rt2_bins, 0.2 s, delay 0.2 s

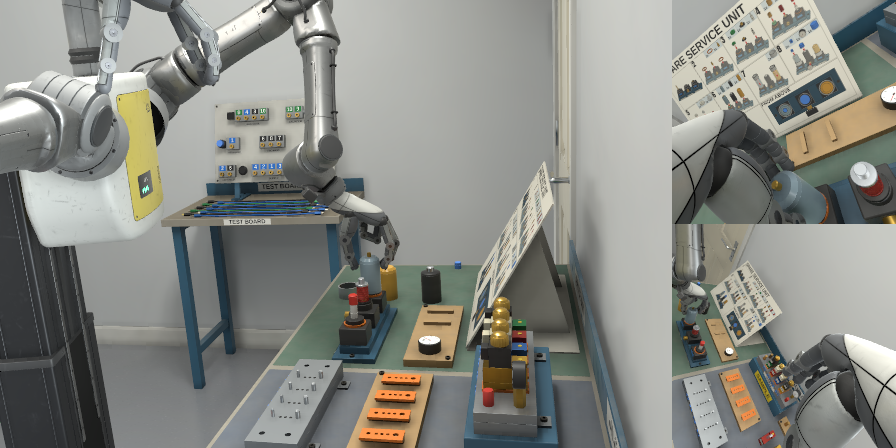R 264 -422 522, 0 0 -100, 94 34 0, 104, tips 9 -10 133, 25 112 135, 7 113 135, -11 113 131. L 523 59 124, 1 2 -100, -100 1 -1, 42, tips 14 -21 134, 25 -79 135, 7 -79 136, -12 -47 60. Base. Camera 464 -1282 535, 0 97 -24, 100 -2 -8

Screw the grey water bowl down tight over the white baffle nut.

0 128 128 128 128 128 128 0 128 128 128 128 128 128 128 128 128 128 128 128 128 129 128 126 129 174 146 128 128 128 128 128 128 128 128 128 128 129 131 128 128 128
